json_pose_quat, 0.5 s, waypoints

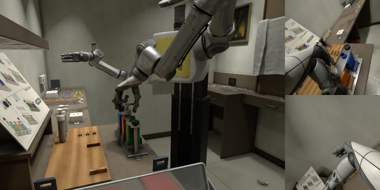R 410 -560 375, 76 65 -3, 65 -76 -9, 104, tips 9 -10 133, 25 112 135, 7 113 135, -11 113 131. L 500 24 150, 0 0 -100, -39 92 0, 43, tips 14 -21 134, 25 -81 135, 7 -81 135, -11 -43 71. Base. Camera 1033 572 361, -74 -65 -20, -66 75 -1
{"right": {"position": [0.410, -0.560, 0.375], "rotation": [0.269, -0.685, -0.220, -0.640], "gripper": 0.104, "thumb": [0.009, -0.010, 0.133], "index": [0.025, 0.112, 0.135], "middle": [0.007, 0.113, 0.135], "ring": [-0.011, 0.113, 0.131]}, "left": {"position": [0.500, 0.024, 0.150], "rotation": [0.000, 0.198, -0.980, -0.002], "gripper": 0.043, "thumb": [0.014, -0.021, 0.134], "index": [0.025, -0.081, 0.135], "middle": [0.007, -0.081, 0.135], "ring": [-0.011, -0.043, 0.071]}, "base": [0.000, 0.000, 0.000]}

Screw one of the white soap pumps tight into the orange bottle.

{"right": {"position": [0.410, -0.561, 0.375], "rotation": [0.269, -0.685, -0.220, -0.641]}, "left": {"position": [0.503, 0.024, 0.150], "gripper": 0.026, "thumb": [0.015, -0.031, 0.134], "index": [0.025, -0.071, 0.135], "middle": [0.007, -0.073, 0.135]}}
